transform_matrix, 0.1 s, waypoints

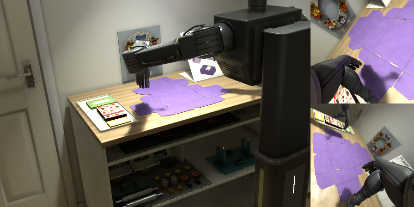R 488 -241 1032, -1 0 -100, 88 48 -1, 81, tips 13 -10 103, 18 89 104, 3 90 105, -11 90 102, -24 88 86. L 600 159 960, -33 14 -93, -88 31 35, 81, tips 13 10 103, 18 -89 104, 3 -90 105, -11 -90 102, -24 -88 86. Base. Camera -880 991 1597, 79 -47 -40, -53 -84 -7
right matrix: -0.481 0.876 -0.007 0.488 0.876 0.481 0.000 -0.241 0.004 -0.006 -1.000 1.032; gripper: 0.081; thumb: 0.013 -0.010 0.103; index: 0.018 0.089 0.104; middle: 0.003 0.090 0.105; ring: -0.011 0.090 0.102; little: -0.024 0.088 0.086
left matrix: -0.342 -0.881 -0.327 0.600 -0.939 0.314 0.139 0.159 -0.020 0.354 -0.935 0.960; gripper: 0.081; thumb: 0.013 0.010 0.103; index: 0.018 -0.089 0.104; middle: 0.003 -0.090 0.105; ring: -0.011 -0.090 0.102; little: -0.024 -0.088 0.086
base: 0.000 0.000 0.000

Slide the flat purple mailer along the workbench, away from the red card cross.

right matrix: -0.481 0.876 -0.007 0.488 0.876 0.481 0.001 -0.241 0.004 -0.006 -1.000 1.032
left matrix: -0.359 -0.866 -0.348 0.599 -0.933 0.335 0.130 0.173 0.004 0.372 -0.928 0.951
